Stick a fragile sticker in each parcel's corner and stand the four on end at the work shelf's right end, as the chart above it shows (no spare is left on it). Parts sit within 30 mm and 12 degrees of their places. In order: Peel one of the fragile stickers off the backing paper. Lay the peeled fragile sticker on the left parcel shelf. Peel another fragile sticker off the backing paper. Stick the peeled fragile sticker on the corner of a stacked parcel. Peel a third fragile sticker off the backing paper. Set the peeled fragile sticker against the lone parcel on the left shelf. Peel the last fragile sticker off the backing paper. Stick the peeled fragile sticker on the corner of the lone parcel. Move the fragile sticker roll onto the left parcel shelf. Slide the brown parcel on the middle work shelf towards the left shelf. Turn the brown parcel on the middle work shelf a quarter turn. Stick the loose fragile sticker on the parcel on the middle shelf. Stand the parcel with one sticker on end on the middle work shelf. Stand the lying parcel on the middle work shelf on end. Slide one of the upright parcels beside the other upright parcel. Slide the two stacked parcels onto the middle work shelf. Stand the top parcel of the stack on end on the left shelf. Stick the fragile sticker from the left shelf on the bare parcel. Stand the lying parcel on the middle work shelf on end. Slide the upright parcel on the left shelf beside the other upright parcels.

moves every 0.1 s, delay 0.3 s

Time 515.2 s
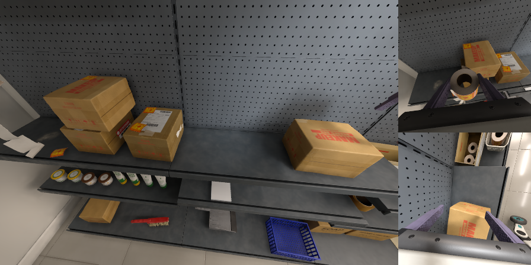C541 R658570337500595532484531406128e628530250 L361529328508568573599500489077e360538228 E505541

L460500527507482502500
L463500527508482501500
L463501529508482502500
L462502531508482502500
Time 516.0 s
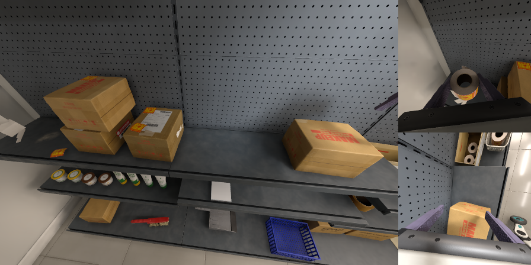C541 R658571337500595532484531406128e628530250 L323531351467553578592501538077e361537236 E505541

L477509535505493503500
L479510536505493503500e512498533
L480511535505493502500
L480513534504494502500
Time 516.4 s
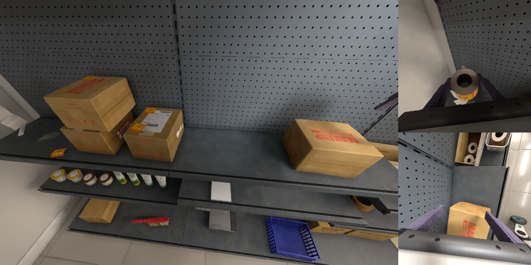C541 R658571337500595532484531406128e628530250 L310535365453546576585501552077e363537248 E505541

L483520530502495502500
L488526524502496501500
L492530517501497500500
L495532511499497499500
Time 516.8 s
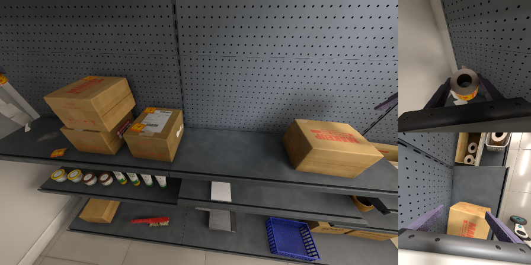C541 R658570337500595532484531406128e628529250 L300542379445540573580500560077e370536264 E505541

L497534508498498498500
L499535505498499498500
L500536501498499497500e518504519
L502537498496499497500e513506513
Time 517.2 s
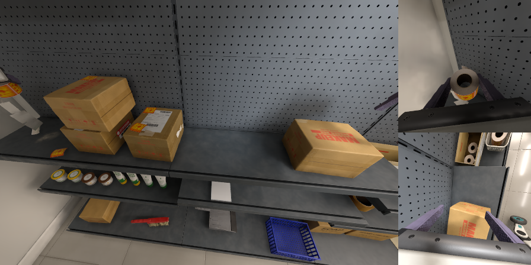C541 R658570337500595532484531406128e628529250 L296556385442541570577500564077e378538276 E505541

L504537495495499496500
L504535493495499496500e496513496
L505535491495500495500
L507535488494500495500
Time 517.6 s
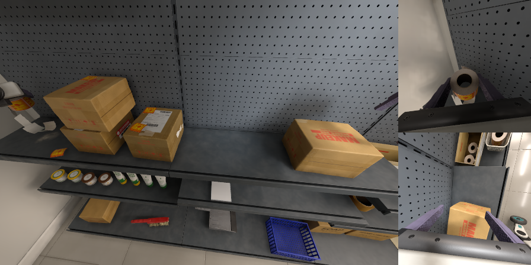C541 R657571337500595532484531406128e628530250 L296573385442547567576500565077e385540284 E505541

L508534488494500495500
L508535487494500495500
L509534488495500495500
L508532487496500496500
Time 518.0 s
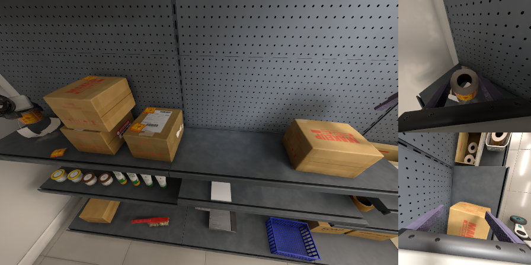C541 R658571337500595532484531406128e628529250 L298588381445556562575501566077e381547280 E505541

L507528487
L507525488499500499500
L507521490
L504518494
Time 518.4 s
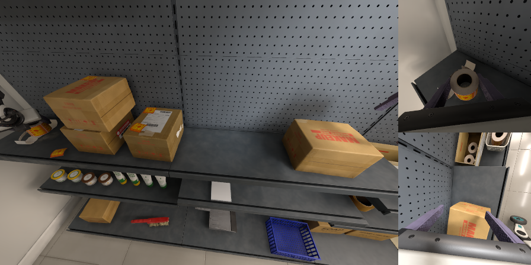C541 R658571337500595532484531406128e628530250 L302603376449563558575500566077e378552275 E505541

L502514497499501499521
L501507500
hold
hold
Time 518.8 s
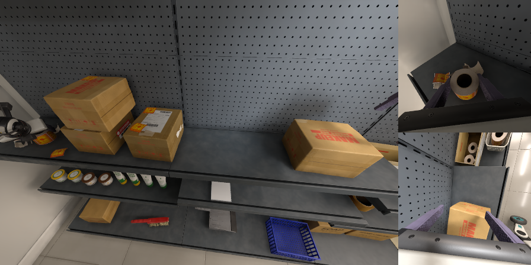C541 R657571337500595532484531406128e628530250 L304612372449564558576500566077e374555268 E505541

hold
hold
L503492497
L507481492
